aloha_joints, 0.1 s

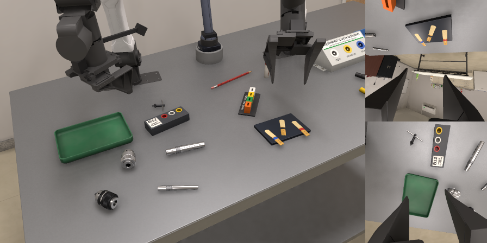R joints -17 11 85 86 88 40, 334 -346 154, -4 5 -100, 84 55 0, 75. L joints 35 3 110 19 99 9, 429 65 134, 70 -29 -65, 38 93 -2, 75. Camera 1050 -351 566, -77 17 -61, 26 96 -6
[0.614, 0.058, 1.914, 0.324, 1.734, 0.163, 1.00, -0.294, 0.198, 1.490, 1.506, 1.531, 0.697, 1.00]

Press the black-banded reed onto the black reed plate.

[0.617, 0.052, 1.914, 0.367, 1.737, 0.166, 1.00, -0.294, 0.198, 1.490, 1.506, 1.531, 0.697, 1.00]
